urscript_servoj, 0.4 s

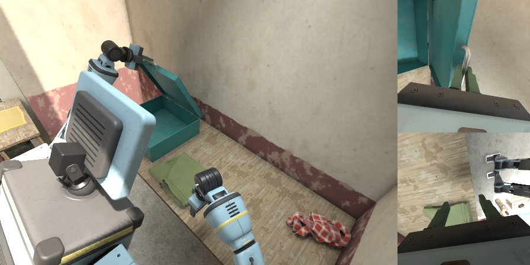R joints 115 50 -70 123 -82 97 -16, 423 -187 159, 1 14 -99, -100 2 -1, 69. L joints 122 45 -35 74 54 -84 100, 688 437 475, 88 -2 -47, 47 -2 88, 10. Torso joints 365. Base. Camera 106 -466 924, 54 51 -66, 70 -72 2
servoj([2.0004, 0.8805, -1.2278, 2.1506, -1.4394, 1.6880, -0.2740]) # right
rq_move(96) # right
servoj([2.1337, 0.7861, -0.6032, 1.2888, 0.9352, -1.4665, 1.7385]) # left
rq_move(233) # left
set_torso([0.365])
set_base([0.000, 0.000, 0.0000])

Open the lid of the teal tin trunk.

servoj([1.9989, 0.8787, -1.2295, 2.1499, -1.4411, 1.6874, -0.2733]) # right
servoj([2.1186, 0.8254, -0.6122, 1.3701, 0.9619, -1.4843, 1.7872]) # left
rq_move(255) # left
set_base([0.012, 0.007, -0.0015])
